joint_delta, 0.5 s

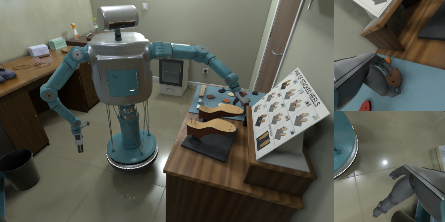R joints 31 51 -116 77 -15 -32 113, 108 -384 426, -49 -14 -86, 86 4 -50, 96, tips 15 -12 123, 21 106 124, 4 106 125. L joints -43 79 33 69 86 -30 10, 381 735 771, 0 0 -100, -83 -56 -1, 52, tips 15 -10 125, 24 -77 125, 6 -77 125. Torso joints 220. Base. Camera 1329 40 1476, -82 17 -55, 20 98 1

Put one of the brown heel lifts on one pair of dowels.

R501501500501501499499500t500500500i500500500m500500500 L478372787779261202675485t501495500i500503499m500502499 B500500500
